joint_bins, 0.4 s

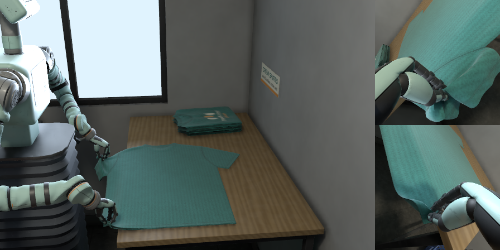R joints -17 28 -9 112 58 -63 -11, 302 -262 22, 0 0 -100, 82 57 0, 0, tips 14 35 102, 17 47 105, 2 47 105. L joints 0 57 -61 125 5 -73 102, 241 229 21, 0 0 -100, -100 0 0, 0, tips 11 -30 105, 18 -39 105, 4 -41 106. Torso joints 356. Base. Camera 474 -1415 856, 9 92 -38, 99 -10 0

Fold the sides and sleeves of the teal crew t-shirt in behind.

129 128 128 127 128 128 128 0 128 128 128 128 128 128 128 128 128 128 128 128 128 128 128 128 0 128 128 128 128 128 128 128 128 128 128 128 128 128
